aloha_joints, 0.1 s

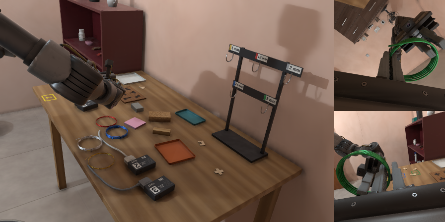R joints 49 28 -89 72 7 47 54, 529 -6 1070, 3 100 9, 100 -3 0, 12. L joints 24 20 -38 75 -58 29 131, 457 -1 1028, 0 -100 1, 50 0 86, 3. Torso joints 946. Base. Camera 121 -1048 1462, 55 70 -46, 81 -59 7
[0.423, 0.345, -0.661, 1.313, -1.005, 0.500, 2.292, 0.03, 0.855, 0.483, -1.562, 1.263, 0.114, 0.825, 0.944, 0.11, 0.946, 0.000, 0.000, 0.000]

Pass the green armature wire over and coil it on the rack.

[0.423, 0.345, -0.661, 1.313, -1.005, 0.500, 2.292, 0.00, 0.855, 0.483, -1.562, 1.263, 0.114, 0.825, 0.944, 0.00, 0.946, 0.000, 0.000, 0.000]
